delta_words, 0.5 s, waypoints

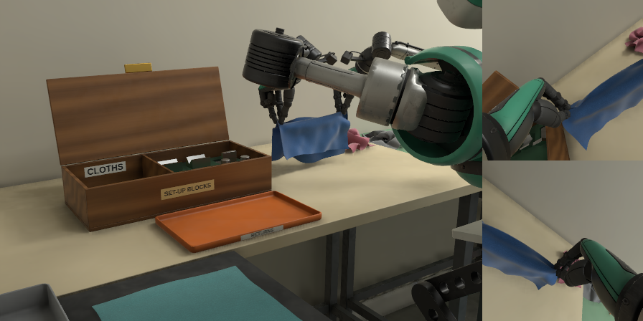R 284 282 1532, -6 99 10, -52 -12 84, 0, tips 14 38 124, 24 48 125, 5 50 125, -10 43 56, -22 42 51. L 95 282 1415, -6 99 10, 52 12 -84, 0, tips 15 -34 125, 23 -46 124, 6 -47 126, -10 -43 56, -22 -42 51. Base. Camera 434, 0 27 96, 100 1 0

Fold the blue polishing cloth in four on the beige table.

R right 31 up 9 near 51 tipnear 4 tipright 3t505534483i494485492m499486491r500500500l501499501 L right 31 up 9 near 51 tipnear 4 tipright 3t504465483i495515493m498517489r500500500l500500500 B500500500
